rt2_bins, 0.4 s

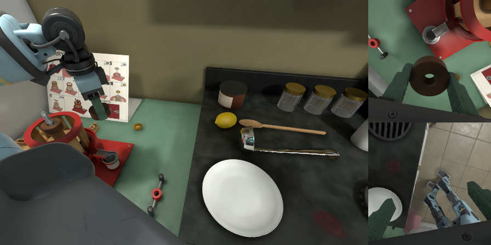R 349 -276 1226, 0 0 -100, -64 -76 -1, 110. L 350 456 1059, 0 0 -100, 39 92 0, 52. Base. Head 33 43. Camera 157 45 1371, 61 40 -68, 54 -84 0

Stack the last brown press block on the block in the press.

0 128 128 128 128 128 128 0 98 182 135 128 128 128 158 128 128 128 128 128
